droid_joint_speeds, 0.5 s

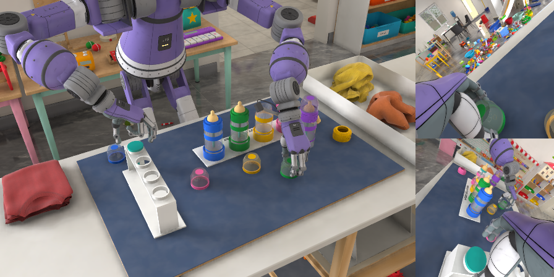R joints 125 79 -113 109 116 -49 -53, 434 -273 152, 0 0 -100, 36 93 0, 75, tips 15 2 124, 24 92 126, 7 92 126, -10 40 66. L joints 100 28 -95 69 53 -43 46, 664 115 48, 0 0 -100, -98 20 0, 48, tips 15 -13 124, 24 -76 125, 6 -76 125, -10 -40 62. Torso joints 419. Base. Camera 1401 -518 841, -73 36 -58, 47 88 -4

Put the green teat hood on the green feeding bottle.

[-0.01, -0.01, 0.00, -0.01, 0.00, 0.01, -0.01, 0.21, 0.000, 0.000, 0.000, 0.000, 0.000, 0.000, 0.000, 0.000, 0.000, 0.000, 0.000, 0.000, 0.31, 0.42, 0.02, 0.99, 0.15, -0.34, -0.04, 0.65, 0.000, 0.000, 0.000, 0.000, 0.000, 0.000, 0.000, 0.000, 0.000, 0.000, -0.002, -0.006, 0.002, 0.000, 0.000, 0.000]
